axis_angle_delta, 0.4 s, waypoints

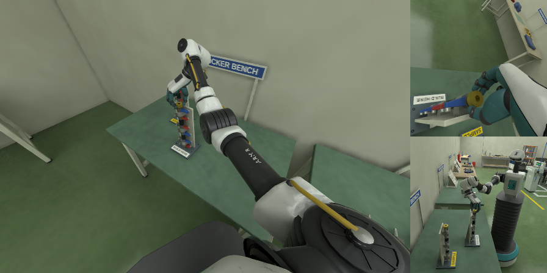R 652 -185 337, 10 -1 -99, 11 99 0, 27, tips 15 24 125, 24 66 126, 6 66 126, -10 40 66, -22 39 60. Base. Head -26 44. Camera 87 -39 702, 62 -32 -72, -44 -90 2

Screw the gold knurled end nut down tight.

position: 0.0 -0.1 -0.1; rotation: 0.00 0.00 -1.00 4.9; gripper: 0.9; thumb: 0.2 2.3 -0.7; index: -0.2 -1.1 -0.4; middle: 0.0 -1.0 -0.5; ring: 0.0 0.0 -0.5; little: 0.1 0.1 -0.3
base: 0.0 0.0 0.0
head: 0.1 0.0
